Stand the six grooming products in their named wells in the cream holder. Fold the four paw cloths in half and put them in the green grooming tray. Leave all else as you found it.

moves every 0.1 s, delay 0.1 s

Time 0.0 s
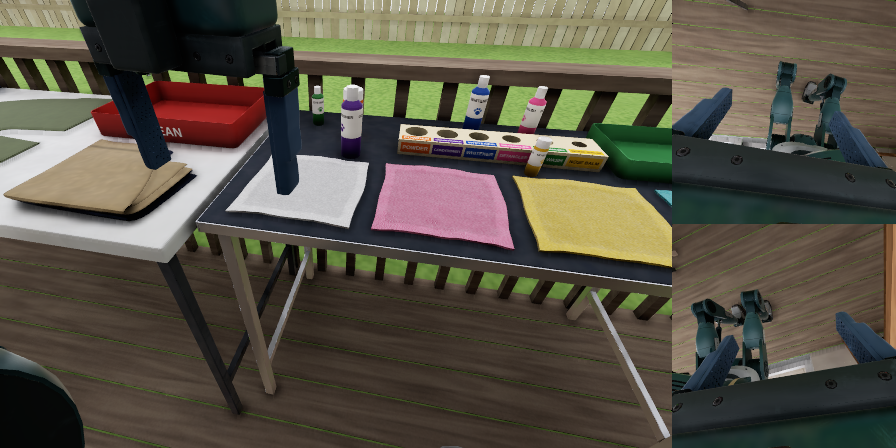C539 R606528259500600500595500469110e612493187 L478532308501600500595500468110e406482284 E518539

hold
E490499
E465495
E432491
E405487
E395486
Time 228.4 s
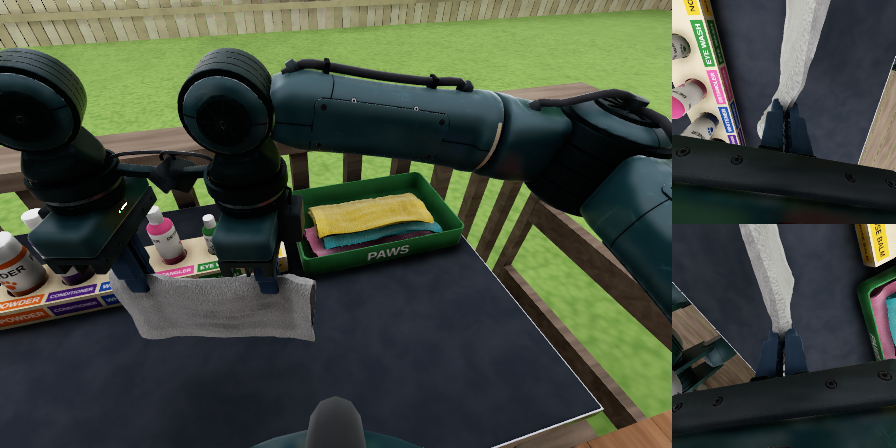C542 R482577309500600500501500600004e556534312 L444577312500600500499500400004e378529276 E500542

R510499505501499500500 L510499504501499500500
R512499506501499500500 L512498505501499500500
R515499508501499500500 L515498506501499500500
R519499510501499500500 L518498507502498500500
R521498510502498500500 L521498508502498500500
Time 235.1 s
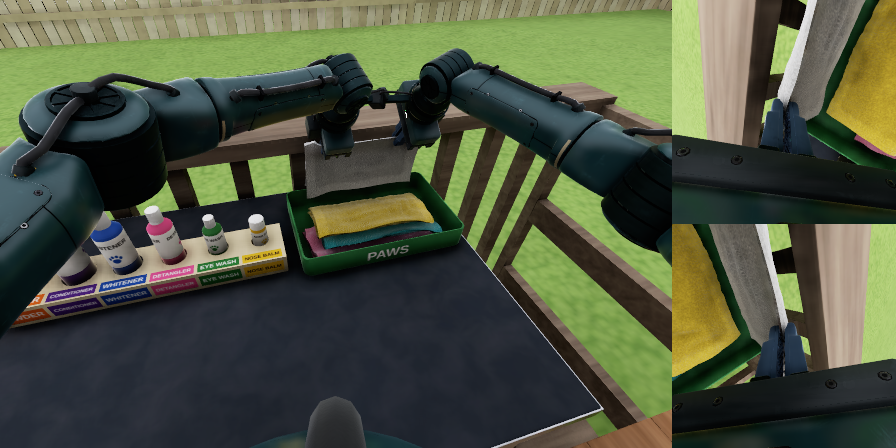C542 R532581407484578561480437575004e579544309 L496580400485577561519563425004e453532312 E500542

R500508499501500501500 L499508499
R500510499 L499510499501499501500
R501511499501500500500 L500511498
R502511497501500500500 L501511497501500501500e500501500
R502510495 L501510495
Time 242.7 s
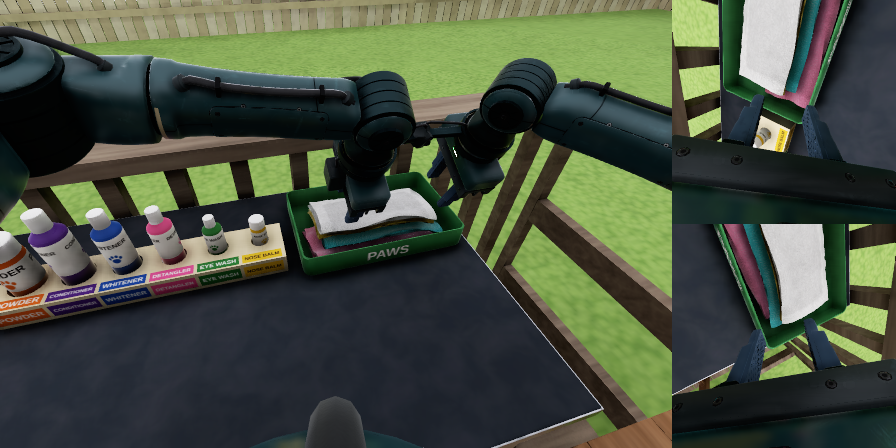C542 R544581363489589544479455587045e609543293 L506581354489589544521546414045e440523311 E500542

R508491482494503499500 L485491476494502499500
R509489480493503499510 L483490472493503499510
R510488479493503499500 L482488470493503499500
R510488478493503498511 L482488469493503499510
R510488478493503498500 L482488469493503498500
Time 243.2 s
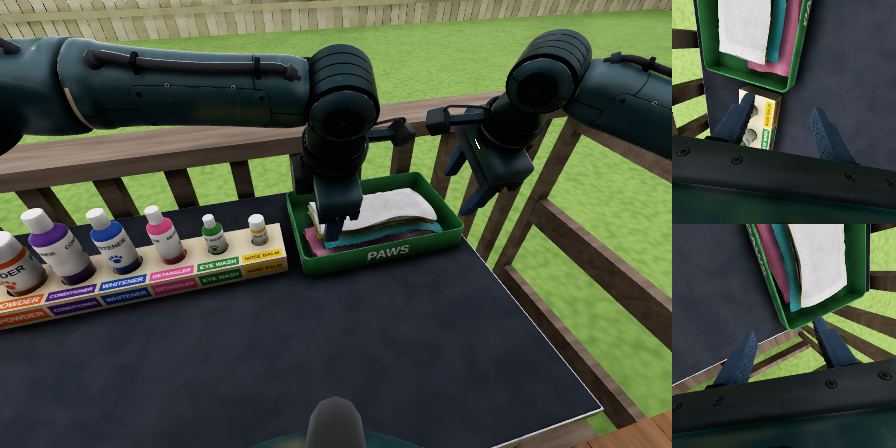C542 R549575353492594534482465592067e612540291 L497575340493594535518535408068e428520309 E500542

R510488478493503499509e507490493 L481489469492502499510e476493491
R510489478493503499500 L479489470493502499500
R511489478494503499505 L478489472494502499505
R512491479495502499500 L475491475494502500500
R513492479496502500505 L472492478495502500505
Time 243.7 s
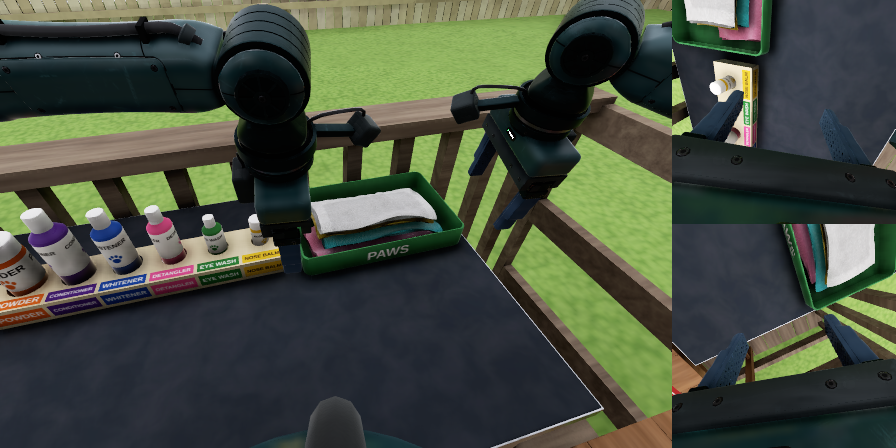C542 R555569341497597523487477596086e616536287 L486569324497597523514524404087e414517303 E500542

R513492478496502500500 L470492479496502500500
R513492478496502500505 L470492479496502500505
R513493479496502499500 L470493479496502500500
R513493480496502499505 L470493479496502500505
R513492479496502500500 L470493479496502500500e471499475
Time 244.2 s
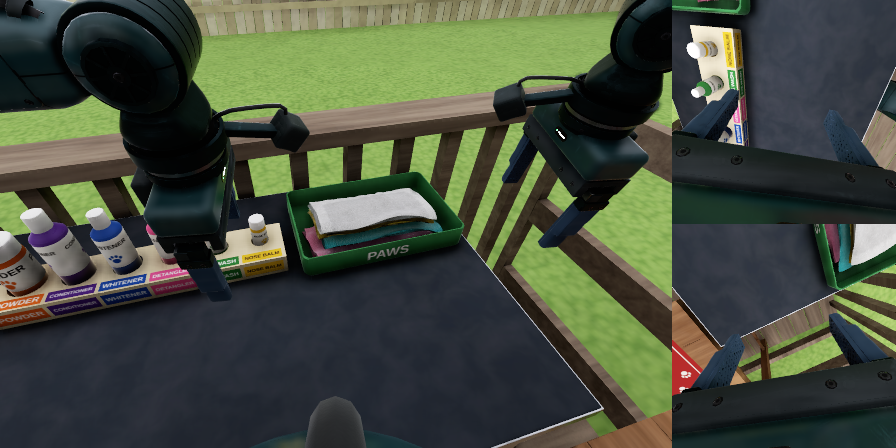C542 R562565329498599516490484598100e621534280 L469564312498599516510517402101e398518294 E500542

R513492479497502500505 L471493479496502500504e473500474
R513493480497502500500 L472493480497501500500
R512494482496502500500 L474493483497501500503
R509495485 L479494486497501500500
R507496488498501499504 L483496488498501500500
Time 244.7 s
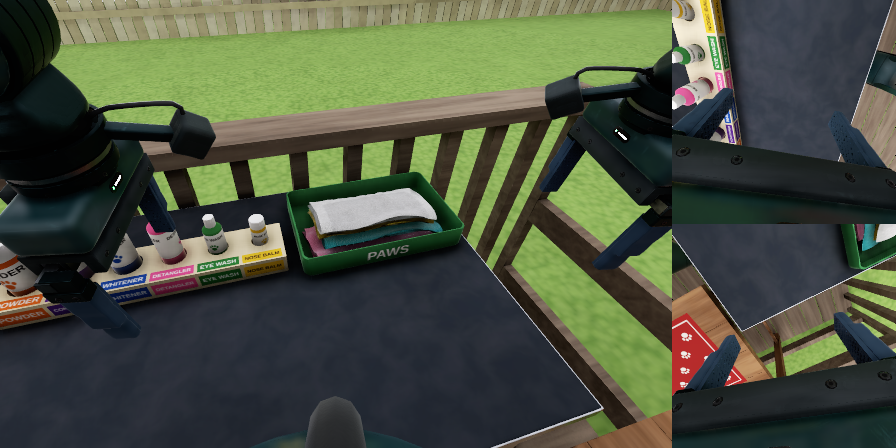C542 R569561319499599510494490599106e626533272 L454561302499599511507511401109e384520280 E500542

R505497492 L488497491498501500500
R504498494 L492498495
R502499497499500500500 L496499498
hold
hold
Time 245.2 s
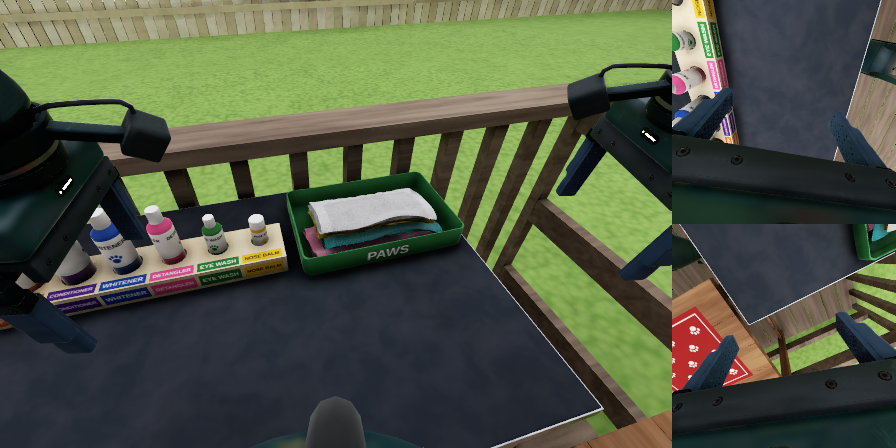C542 R571560315499600509495491599110e628533269 L449559298499600508506509401109e379522274 E500542

hold
hold
hold
hold
hold
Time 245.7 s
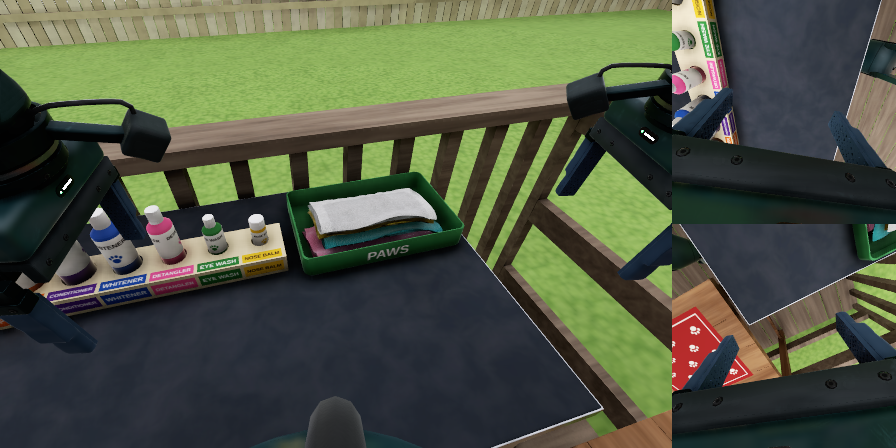C542 R571560315500600508495492600110e628533269 L449559298499600508506508401109e379522274 E500542

hold
hold
hold
hold
hold
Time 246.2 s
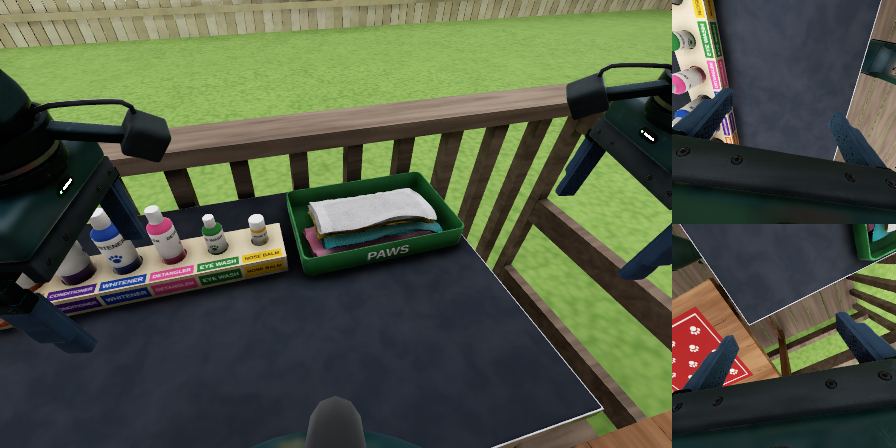C542 R571560315500600508495492600110e628533269 L449559298499600508506508401109e379522274 E500542

done
